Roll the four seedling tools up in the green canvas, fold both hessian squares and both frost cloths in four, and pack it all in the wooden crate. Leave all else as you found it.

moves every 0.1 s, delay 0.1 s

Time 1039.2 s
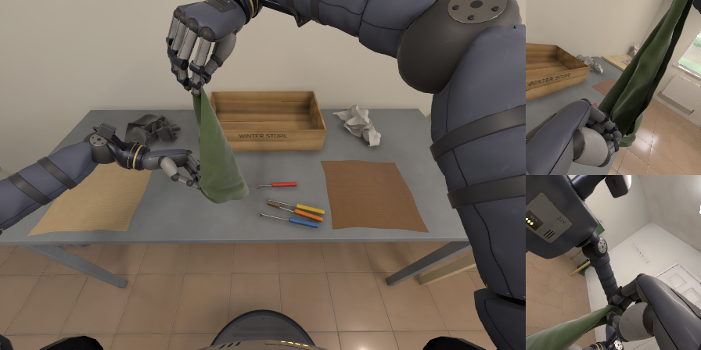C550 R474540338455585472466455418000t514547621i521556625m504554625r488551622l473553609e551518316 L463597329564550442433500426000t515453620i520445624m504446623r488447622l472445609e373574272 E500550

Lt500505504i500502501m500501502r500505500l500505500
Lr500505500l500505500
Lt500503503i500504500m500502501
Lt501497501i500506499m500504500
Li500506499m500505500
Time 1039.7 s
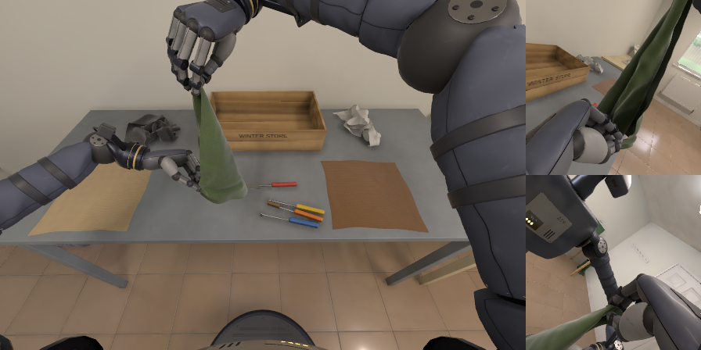C550 R474540338455585472466455418000t514547621i521557625m504554625r488551622l473553609e551518316 L463597329564550442433500426000t514458625i521447626m504448625r488453622l472451609e373574272 E500550

Lt501495499i500506498m500505500
Lt501490497i499508498m501504499
Lt502478492i498513495m501506497
Lt504469487i497517493m501508495
Lt504471487
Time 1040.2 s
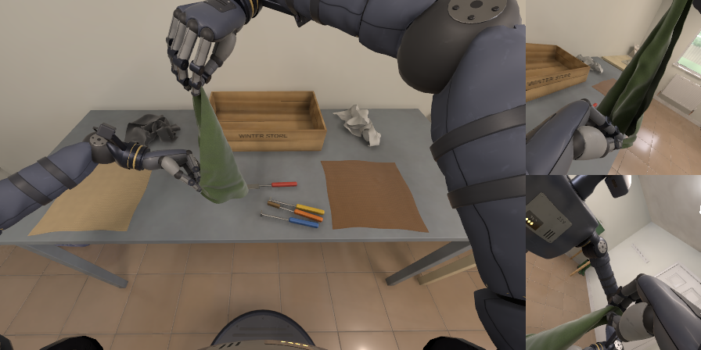C550 R474540338455585472466455418000t514547621i521556625m504554625r488551622l473553609e551518316 L463597329564550442433500426000t514454625i523449626m504451626r488453622l472451609e373574272 E500550

Lt504472487i497517492m501509495
hold
Li496516493
Lm499510495
Lt504474488i498519492
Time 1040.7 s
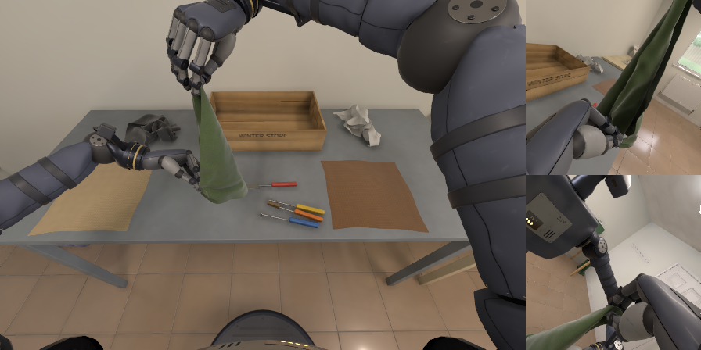C550 R474540338455585472466455418000t514547621i521556625m504554625r488551622l473553609e551518316 L463597329564550442433500426000t514452624i522449626m505450626r488453622l472451609e373574272 E500550

hold
hold
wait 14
L499499500500497500500t505476489i497516493
L497498499500493499500t504483493i498511495m502506497r500499500l500499500
L496497498500489499500t503502499i499499499m501496499r500492500l499493500
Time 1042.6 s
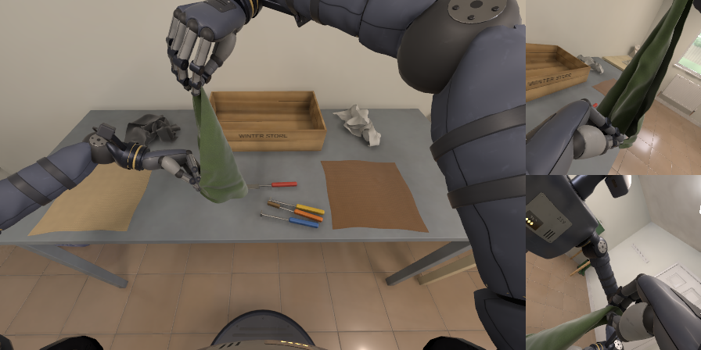C550 R474540338455585472466455418000t514547621i521556625m504554625r488551622l473553609e551518316 L462597329566550444435500424000t512451624i522450625m502451626r488453622l472451609e372573269 E500550

L496497498500487500500t502505500i499499500m501499499r500496500l500496500
L497498498500486500500t502513500i499492500m500491500r500492500l500491500
L498499499499486499500t502507501i500497500m500497500r500497500l501497500
L499499499499486499500t502512501i500490500m501490500r500491500l500493500
L499499498500486499500t500504501i499496500m501497500r500496500l500496500
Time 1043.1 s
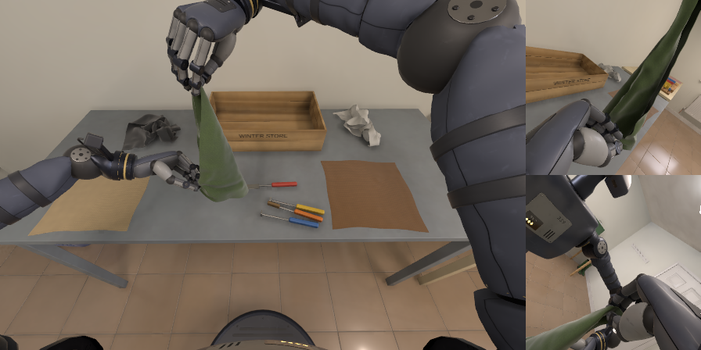C550 R474540338455585472466455418000t514547621i521556625m504554625r488551622l473553609e551518316 L461596329577549460454500411002t515462624i522445626m503444626r488445622l472442609e368568261 E500550

L501501498500486499500t500511500i499490500m501490500r500491500l501491500
L503502498500486500500t500503500i500498500m500498500r500497500l500496500
L504502498500487500500t500509500i500492500m500491500r500491500l500491500
L505502499500489499500t500502500i500498500m500498500r500497500l500497500
L505502499499491499500t500505500i500494500m500495500r500494500l500494500
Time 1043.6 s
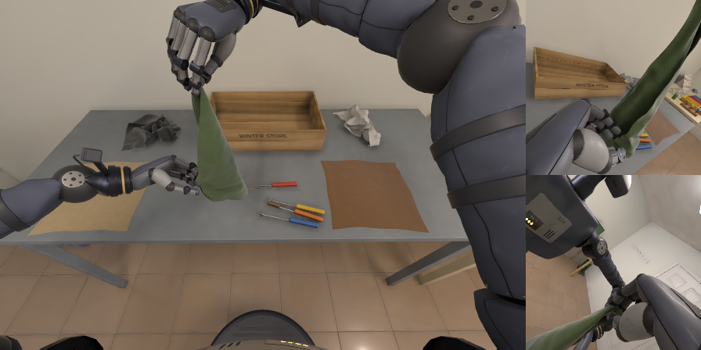C550 R474540338455585472466455418000t514547621i521556625m504554625r488551622l473553609e551518316 L462596329586548483481500402025t515473625i521434626m504433625r488433622l472431609e365561253 E500550

L503502499500494499500
L502500500500497499500
L501500500500499500500
hold
hold
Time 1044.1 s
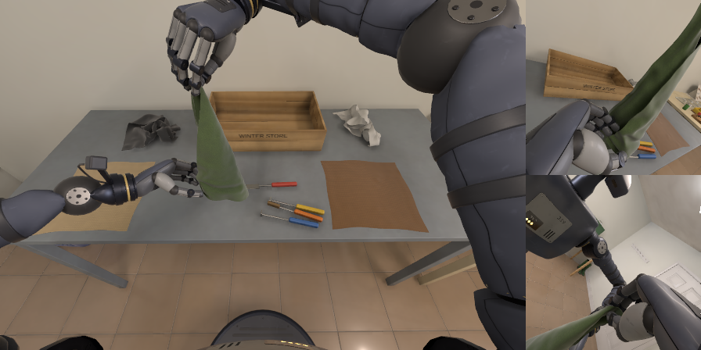C550 R474540338455585472466455418000t514547621i521556625m504554625r488551622l473553609e551518316 L464597329588547490489500401031t515476625i521429626m504430626r488429622l472427609e364560253 E500550

hold
hold
hold
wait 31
L502502499i500501500r500501500l500501500
L504503498t500497500i500502500m500501500r500503500l500503500
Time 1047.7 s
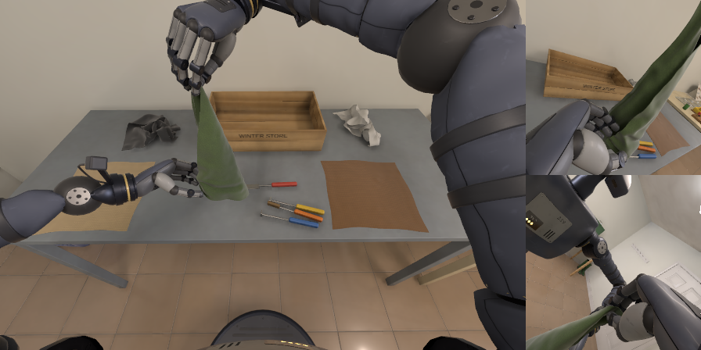C550 R474540338455585472466455418000t514547621i521556625m504554625r488551622l473553609e551518316 L464597329588547490489500401032t515476625i521429626m504430626r488429622l472427609e364560253 E500550

L505503498t500498500i500503500m500502500
L505503498
hold
hold
L500500500
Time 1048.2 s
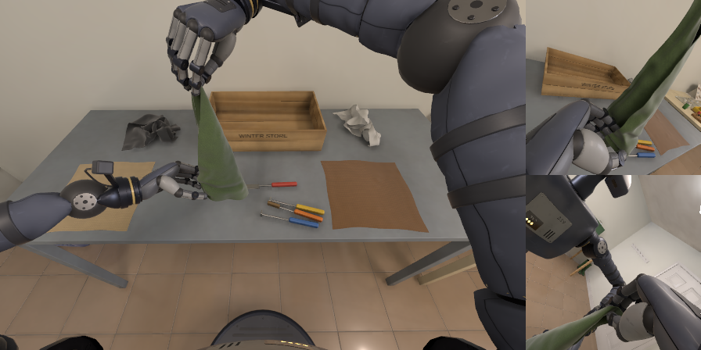C550 R474540338455585472466455418000t514547621i521557625m504554625r488551622l473553609e551518316 L466598328588547490489500401027t515474625i521432626m504432625r488432622l472430609e365561254 E500550

Lt500495499i500503499m500501499r500502500l500502500
Lt501487497i500507498m500503499
Lt502481494i499510497m500505498r500506500l500506500
Lt502484495i499509498m500505499
Lt501486495i500508498m500505499r500505500l501505500
Lt501490496i500506498m500504499r500503500l501503500
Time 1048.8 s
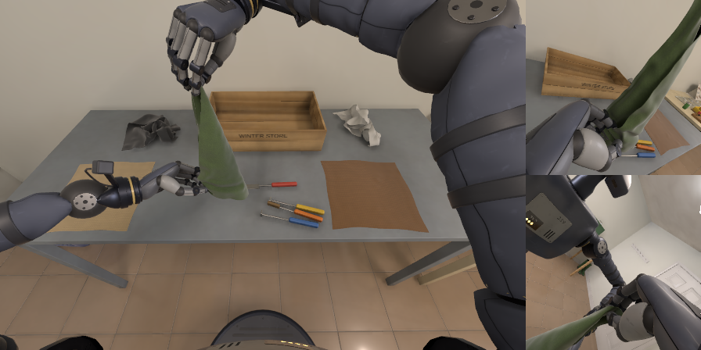C550 R474540338455585472466455418000t514547621i521556625m504554625r488551622l473553609e551518316 L466599328588547490489500401002t517457620i520443623m504437624r488437622l472435609e365561254 E500550

Lt501490496i500508498m500504499r500503500l500503500
Lt501490496r500503500l500503500
Lt501489496i499509497m500503500r500503500
Lt501488495i499510497m500503500r500503500l500503500
Li499511497
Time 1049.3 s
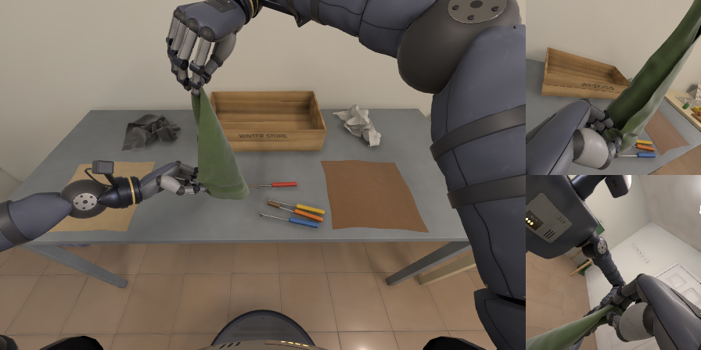C550 R474540338455585472466455418000t514547621i521556625m504554625r488551622l473553609e551518316 L466599328588547490489500401000t516455620i520442624m504443623r488443622l473441609e365561254 E500550

Lt501488494i500512496m500503499r500502500l500502500
Lt502487495i500513496r500502500l500502500
Lt502486494m500502500
Li499513495r500502500
Lt501485494i499514495m501503500r500502500l500502500
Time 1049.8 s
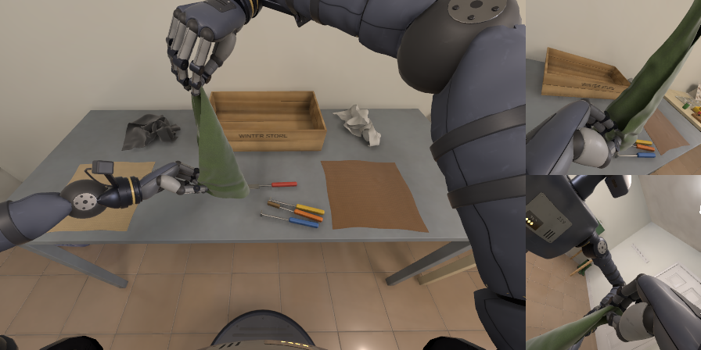C550 R474540338455585472466455418000t514547621i521556625m504554625r488551622l473553609e551518316 L466599328588547490489500401000t516454621i521442625m504445623r488446622l472444610e365561254 E500550

hold
Lt502485493i499515494m500503499r500501500l500502500
Lt501484493i499516494m500504499r500502500
Ll500501500
hold
Lt501484492i498517494m500504498l500501500
Lt501483492r500501500l500501500
hold
Ll501501500
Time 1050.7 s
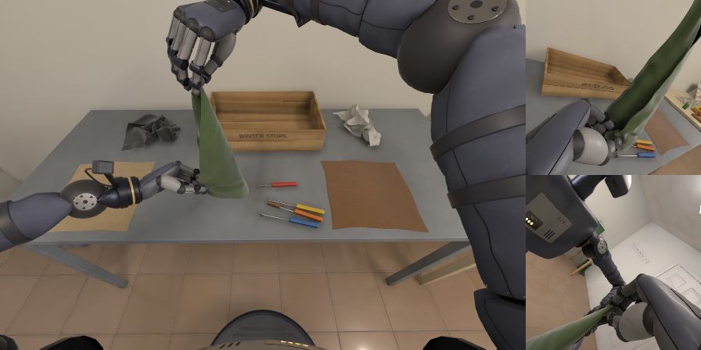C550 R474540338455585472466455418000t514547621i521556625m504554625r488551622l473553609e551518316 L466599328588547490489500401000t516454622i520442626m504447624r488450622l472448610e365561254 E500550

Li500517493
Lr500501500
hold
Ll500501500
hold
hold
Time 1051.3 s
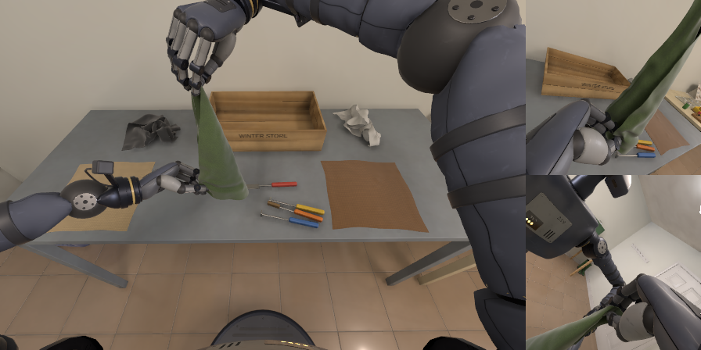C550 R474540338455585472466455418000t514547621i521556625m504554625r488551622l473553609e551518316 L466599328588547490489500401000t516453622i523444626m504448624r488451622l473449610e365561254 E500550

hold
hold
hold
hold
hold
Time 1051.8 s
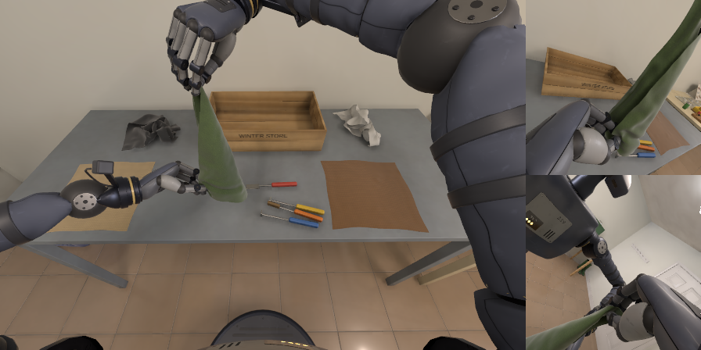C550 R474540338455585472466455418000t514547621i521556625m504554625r488551622l473553609e551518316 L466599328588547490489500401000t515452621i523445626m504447624r488451622l473449610e365561254 E500550

hold
Li497515494
hold
hold
hold
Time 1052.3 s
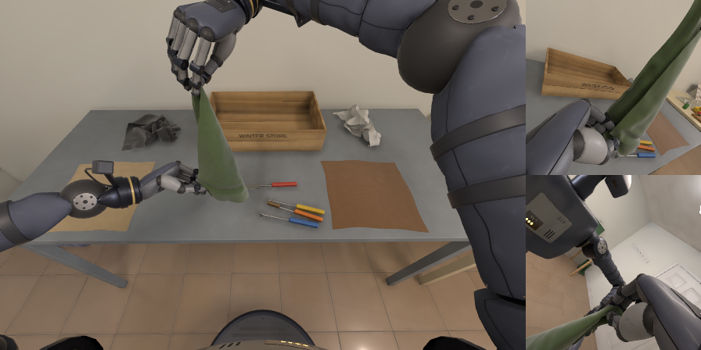C550 R474540338455585472466455418000t514547621i521556625m504554625r488551622l473553609e551518316 L466599328588547490489500401000t514452621i521444626m504447624r488451622l473449610e365561254 E500550

Lm501505498
hold
hold
hold
hold
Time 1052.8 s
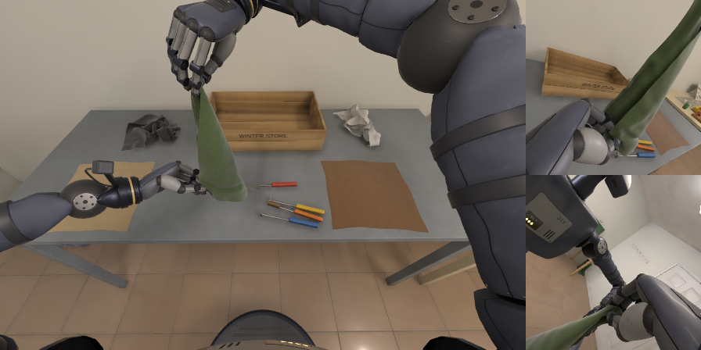C550 R474540338455585472466455418000t514547621i521556625m504554625r488551622l473553609e551518316 L466599328588547490489500401000t515453622i521444626m504446624r488451622l473449610e365561254 E500550

hold
hold
hold
hold
hold
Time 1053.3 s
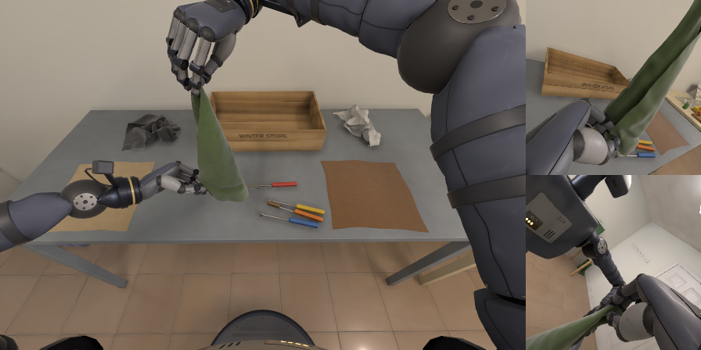C550 R474540338455585472466455418000t514547621i521556625m504554625r488551622l473553609e551518316 L466599328588547490489500401000t514453622i521445626m504446624r488451622l473449610e365561254 E500550

hold
hold
hold
hold
hold
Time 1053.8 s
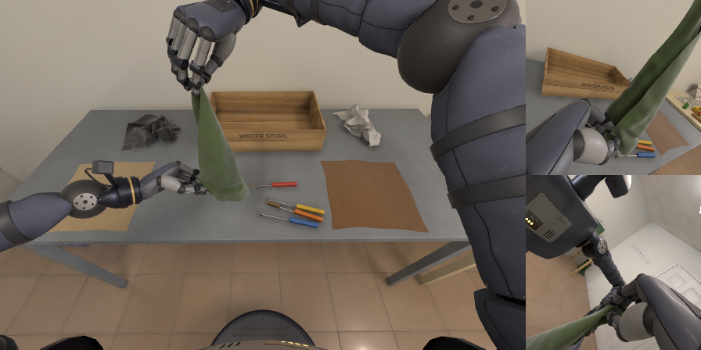C550 R474540338455585472466455418000t514547621i521556625m504554625r488551622l473553609e551518316 L466599328588547490489500401000t514453622i521445626m504446624r488451622l473449610e365561254 E500550

hold
hold
hold
hold
hold
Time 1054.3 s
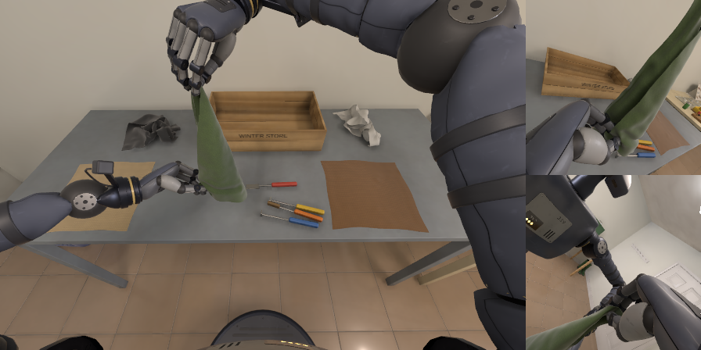C550 R474540338455585472466455418000t514547621i521556625m504554625r488551622l473553609e551518316 L466599328588547490489500401000t514453622i521445626m504446624r488451622l473449610e365561254 E500550

hold
hold
hold
hold
hold
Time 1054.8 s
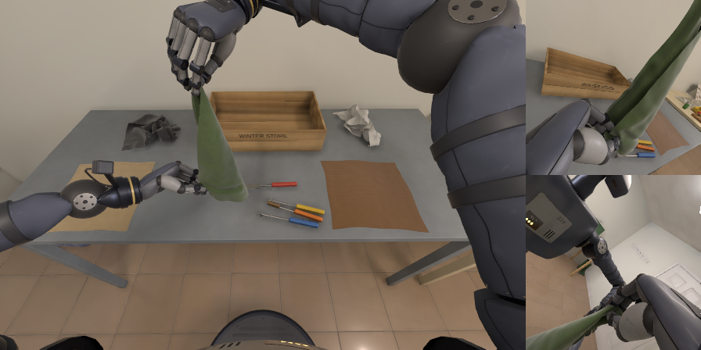C550 R474540338455585472466455418000t514547621i521556625m504554625r488551622l473553609e551518316 L466598328588547490489500401000t514453622i521445626m504446624r488451622l473449610e365561254 E500550

hold
hold
hold
hold
hold
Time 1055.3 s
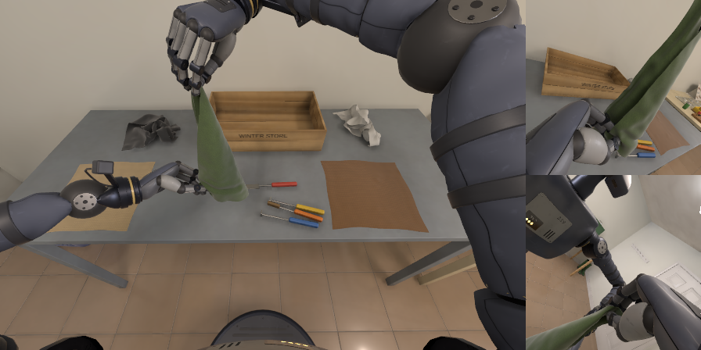C550 R474540338455585472466455418000t514547621i521556625m504554625r488551622l473553609e551518316 L466599328588547490489500401000t514453622i521444626m504446624r488451622l473449610e365561254 E500550

hold
hold
hold
hold
hold
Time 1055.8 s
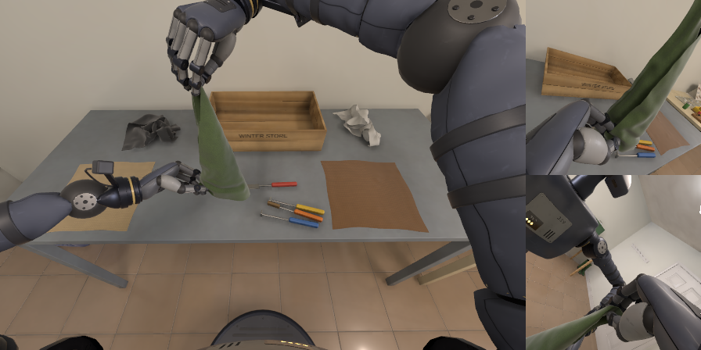C550 R474540338455585472466455418000t514547621i521557625m504554625r488551622l473553609e551518316 L466599328588547490489500401000t514453622i521445626m504446624r488451622l473449610e365561254 E500550

hold
hold
hold
hold
hold
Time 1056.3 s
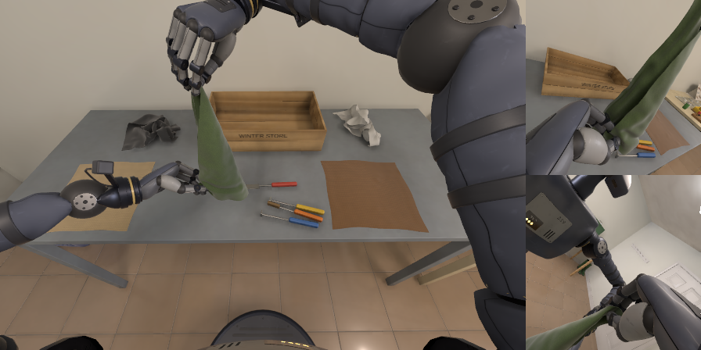C550 R474540338455585472466455418000t514547621i521556625m504554625r488551622l473553609e551518316 L466599328588547490489500401000t514453622i521445626m504446624r488451622l473449610e365561254 E500550

hold
hold
hold
hold
hold
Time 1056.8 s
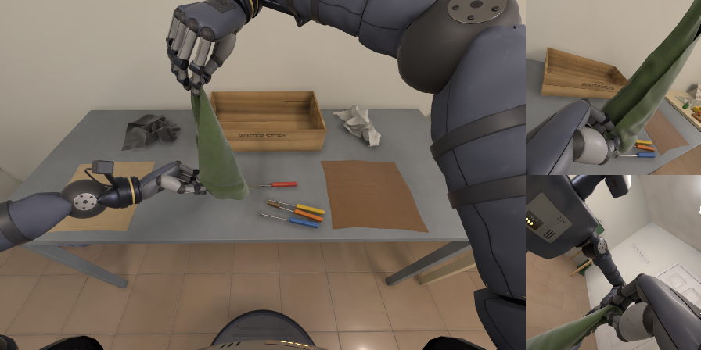C550 R474540338455585472466455418000t514547621i521556625m504554625r488551622l473553609e551518316 L466599328588547490489500401000t514453622i521445626m504446624r488451622l473449610e365561254 E500550

hold
hold
hold
hold
hold
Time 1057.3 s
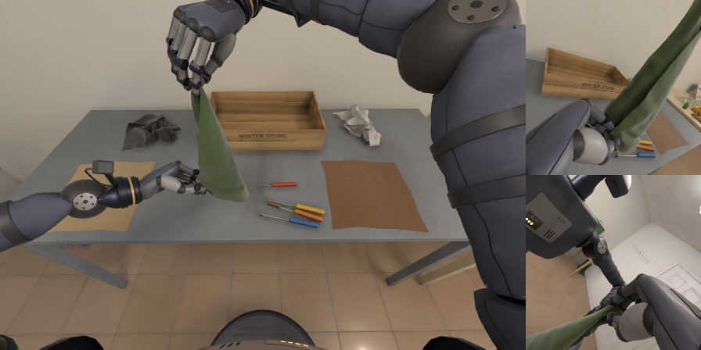C550 R474540338455585472466455418000t514547621i521556625m504554625r488551622l473553609e551518316 L466599328588547490489500401000t514453622i521445626m504446624r488451622l473449610e365561254 E500550

Lt504483492
hold
hold
hold
hold
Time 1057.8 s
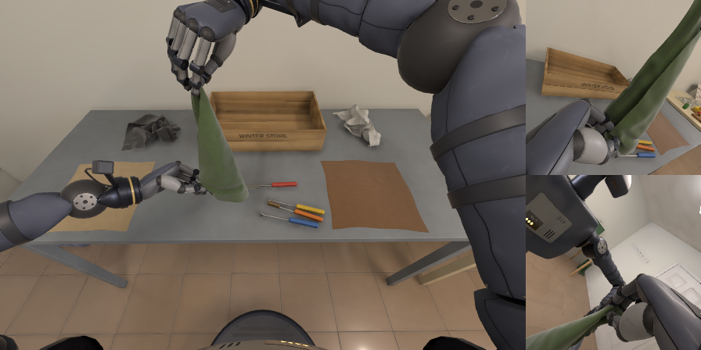C550 R474540338455585472466455418000t514547621i521556625m504554625r488551622l473553609e551518316 L466598328588547490489500401000t514453622i521444626m504446624r488451622l473449610e365561254 E500550

hold
hold
hold
hold
hold
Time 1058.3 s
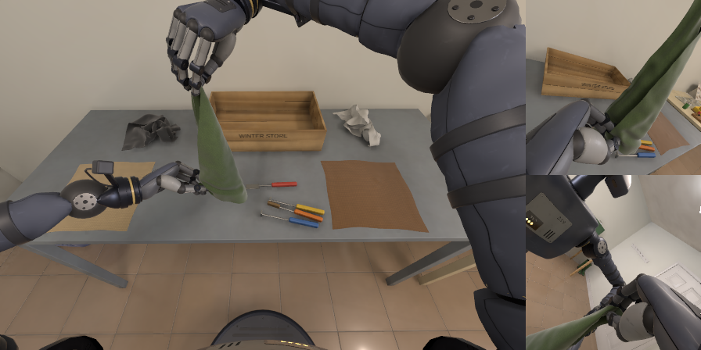C550 R474540338455585472466455418000t514547621i521557625m504554625r488551622l473553609e551518316 L466599328588547490489500401000t514453622i521445626m504446624r488451622l473449610e365561254 E500550

hold
hold
hold
hold
hold
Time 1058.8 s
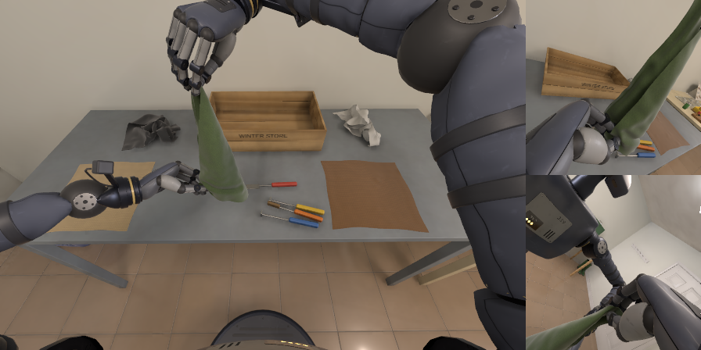C550 R474540338455585472466455418000t514547621i521556625m504554625r488551622l473553609e551518316 L466599328588547490489500401000t514453622i521445626m504446624r488451622l473449610e365561254 E500550

hold
hold
hold
hold
hold
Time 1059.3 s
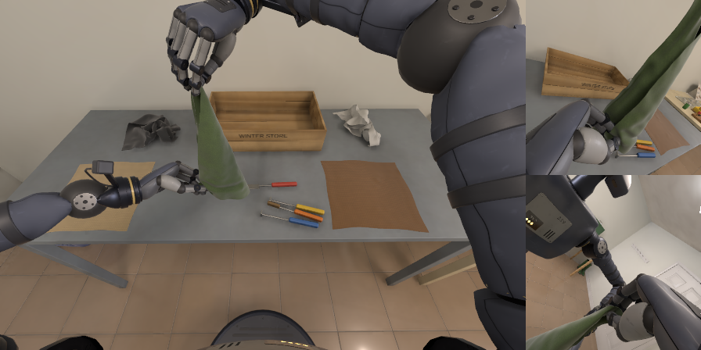C550 R474540338455585472466455418000t514547621i521556625m504554625r488551622l473553609e551518316 L466598328588547490489500401000t514453622i521444626m504446624r488451622l473449610e365561254 E500550

hold
hold
hold
hold
hold
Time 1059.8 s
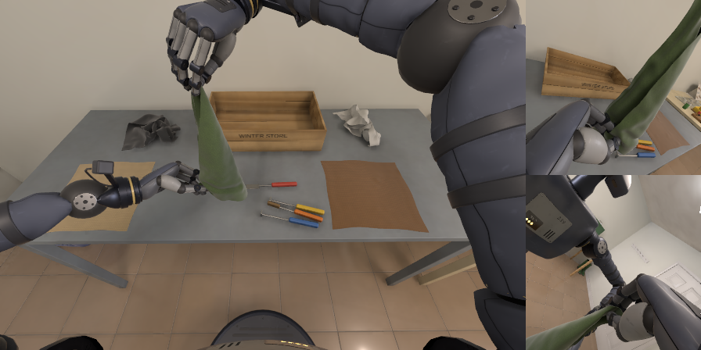C550 R474540338455585472466455418000t514547621i521557625m504554625r488551622l473553609e551518316 L466599328588547490489500401000t514453622i521444626m504446624r488451622l473449610e365561254 E500550

hold
hold
hold
hold
hold
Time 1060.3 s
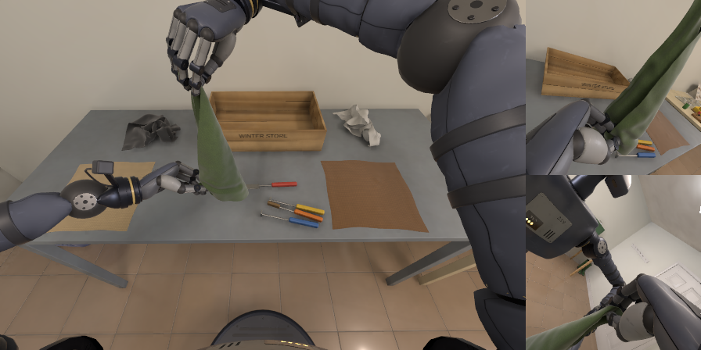C550 R474540338455585472466455418000t514547621i521557625m504554625r488551622l473553609e551518316 L466599328588547490489500401000t514453622i521445626m504446624r488451622l473449610e365561254 E500550

hold
hold
hold
hold
hold
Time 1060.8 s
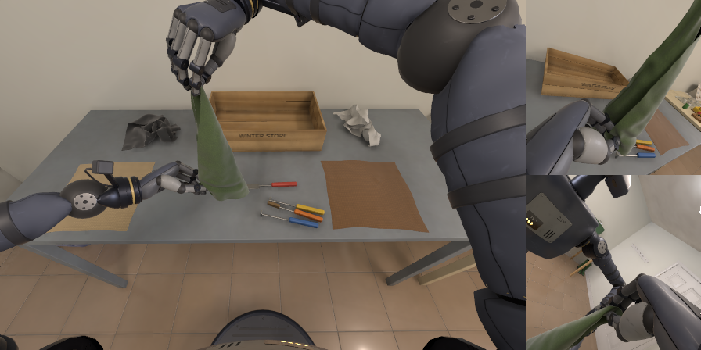C550 R474540338455585472466455418000t514547621i521556625m504554625r488551622l473553609e551518316 L466599328588547490489500401000t514453622i521444626m504446624r488451622l473449610e365561254 E500550

hold
hold
hold
hold
hold
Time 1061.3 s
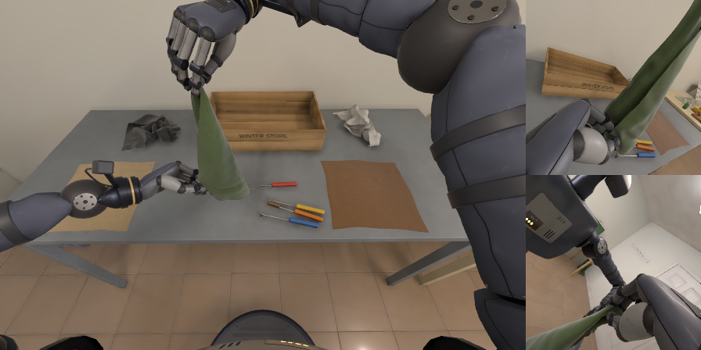C550 R474540338455585472466455418000t514547621i521556625m504554625r488551622l473553609e551518316 L466599328588547490489500401000t514453622i521445626m504446624r488451622l473449610e365561254 E500550

hold
hold
hold
hold
hold
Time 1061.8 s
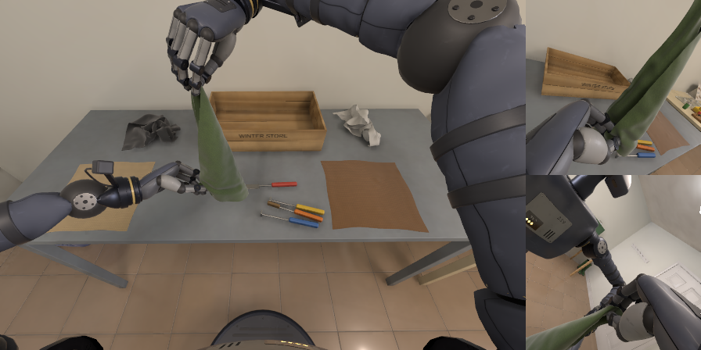C550 R474540338455585472466455418000t514547621i521556625m504554625r488551622l473553609e551518316 L466598328588547490489500401000t514453622i521444626m504446624r488451622l473449610e365561254 E500550

hold
hold
hold
hold
hold
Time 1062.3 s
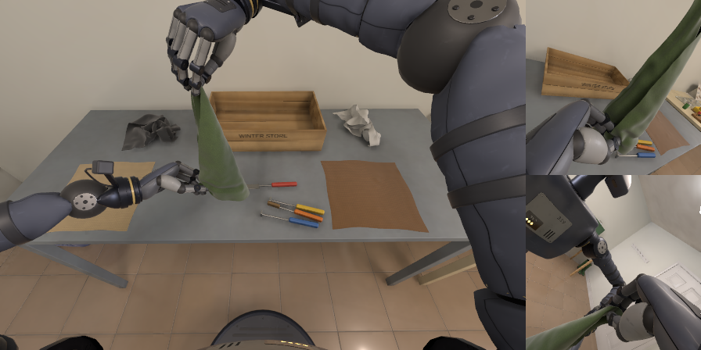C550 R474540338455585472466455418000t514547621i521556625m504554625r488551622l473553609e551518316 L466599328588547490489500401000t514453622i521444626m504446624r488451622l473449610e365561254 E500550

hold
hold
hold
hold
hold
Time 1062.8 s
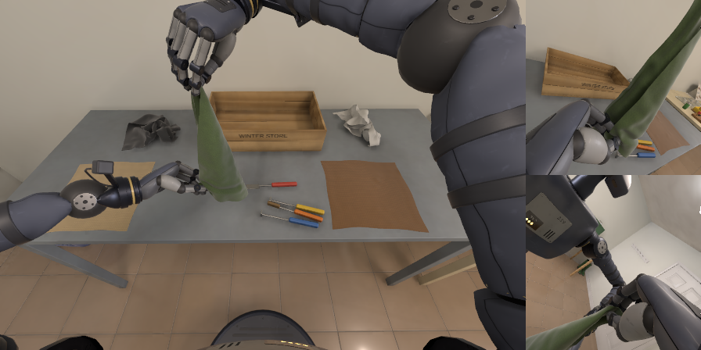C550 R474540338455585472466455418000t514547621i521556625m504554625r488551622l473553609e551518316 L466599328588547490489500401000t514453622i521444626m504446624r488451622l473449610e365561254 E500550

hold
hold
hold
hold
hold
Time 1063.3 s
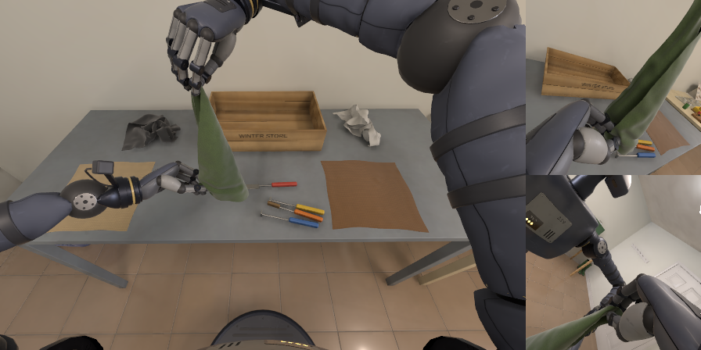C550 R474540338455585472466455418000t514547621i521557625m504554625r488551622l473553609e551518316 L466599328588547490489500401000t514453622i521444626m504446624r488451622l473449610e365561254 E500550

hold
hold
hold
R501500500500504499500 L497499501500500501500
R502500500499509499500 L493498502501501502500
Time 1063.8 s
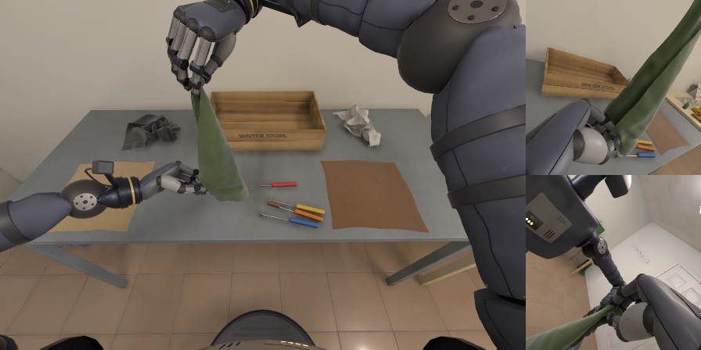C550 R474540338455585472465455418000t514547621i521556625m504554625r488551622l473553609e551518316 L466599328588547490489500401000t514453622i521444626m504446624r488451622l473449610e365561254 E500550

R503500500499513498500e524487495 L490496503501501503500
R504500501499515498500 L488495504502501504500
R503500501498517498500 L486494506502501505500
R503501502498517498500 L486494507502501505500
R503501504498517498500 L486494508502502505500
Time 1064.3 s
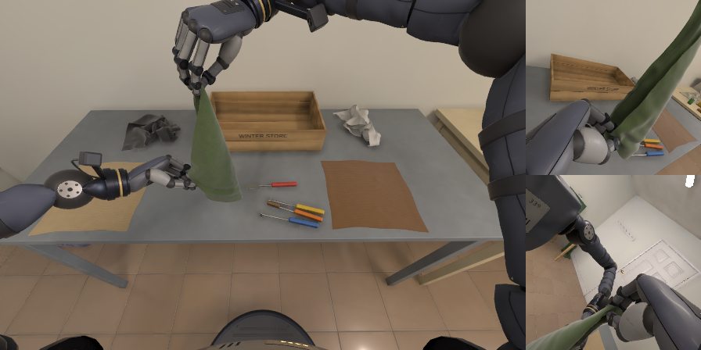C550 R475540339452586483443454432000t514547621i521557625m504554625r488551622l473553609e564512313 L459596331584554490487502401000t514453622i521444626m504446624r488451622l473449610e364559252 E500550

R503502505498517498500 L486493509503501505500
R503502505497517498500 L485492510503501505500
R503502505497517498500 L485492510503501505500
R502502506497517498500 L486492510503501506500
R502503507497516498500e511488488 L486492511503501506500
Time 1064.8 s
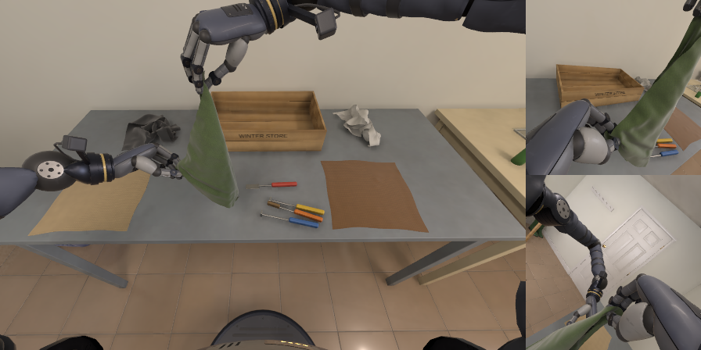C550 R476542342452588495420455460000t515547621i521557625m504554625r488551622l473553609e577506307 L450592336577563491484506401000t514453622i521444626m504446624r488451622l473449610e364556251 E500550

R502503507497516499500 L486492512504501505500
R503503507497517499500 L486492512504501505500
R503503508497517499500 L486491512503500506500
R503504508496516500500 L486491513504500506500
R502505510496516500500 L486491514504501506500
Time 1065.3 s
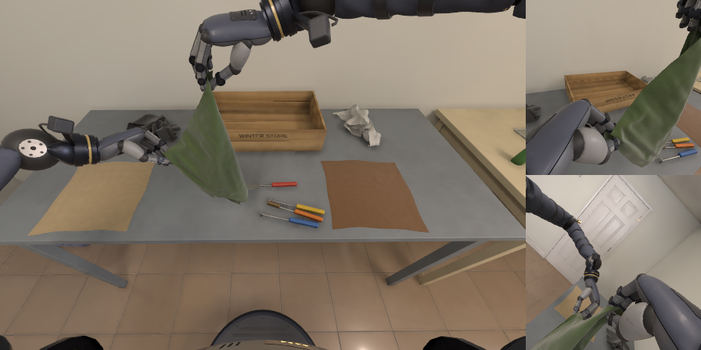C550 R478544347454589504412454490000t515547621i521557625m504554625r488551622l473553609e582500302 L441588343570571495482511402000t514453622i521445626m504446624r488451622l473449610e364556252 E500550

R502507512496516499500 L486490515504501506500
R501508514496516499500 L485489517505501507500e501499508
R501509515495517500500 L484489517505501507500
R501509516495517500500 L485488518505501507500
R502509518496517500500 L486488519506501507500
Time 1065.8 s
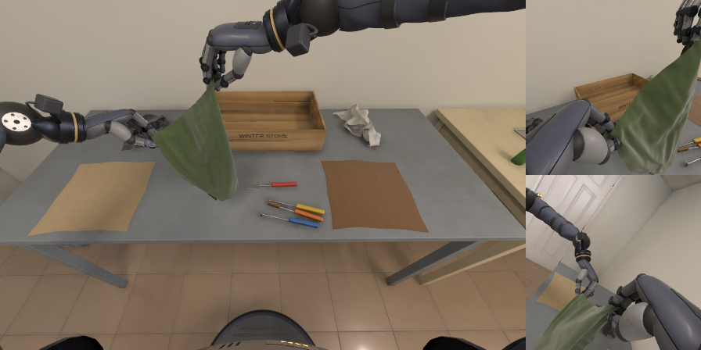C550 R479548354456589509413455519000t515547621i521557625m504554625r488551622l473553609e581497300 L433583352561579500478516404000t514453622i521444626m504446624r488451622l473449610e365556256 E500550

R502510519496517501500 L487488520506500506500
R501511518496516501500 L488489520506500506500
R501511518496516501500 L490489520506500506500
R501511519496517501500 L490490521507500506500
R500512519497517501500 L491490521507500506500
